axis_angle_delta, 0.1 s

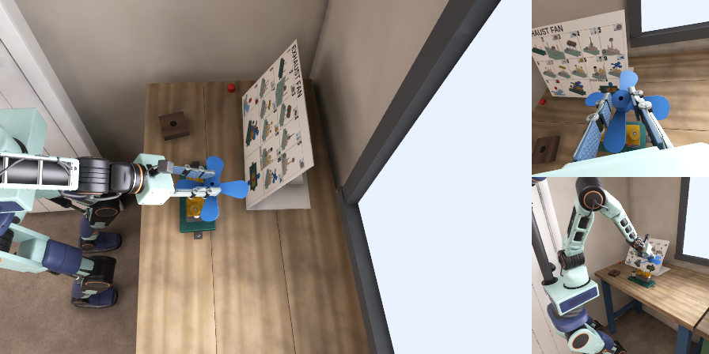R 545 -106 210, 77 21 -60, 26 -97 0, 36. Base. Camera 568 -545 1058, 12 46 -88, 99 -11 8

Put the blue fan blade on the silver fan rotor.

position: -2.2 2.9 0.1; rotation: 0.03 0.00 1.00 5.5; gripper: 2.3
base: 0.0 0.0 0.0
